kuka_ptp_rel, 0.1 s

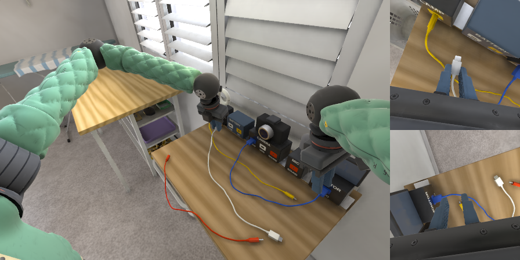R joints 112 17 -112 92 -76 84 -32, 794 36 134, 4 -20 -98, -98 -21 0, 25. L joints 116 70 -121 121 82 -79 83, 671 427 72, 17 11 -98, 54 -84 0, 15. Torso joints 538. Camera 459 -151 575, 16 76 -64, 95 -30 -12

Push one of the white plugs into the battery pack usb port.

L: PTP_REL {A1 -0.38, A2 -0.09, A3 0.23, A4 -0.56, A5 0.18, A6 0.74, A7 -3.63}
L: GRIP(0.0)
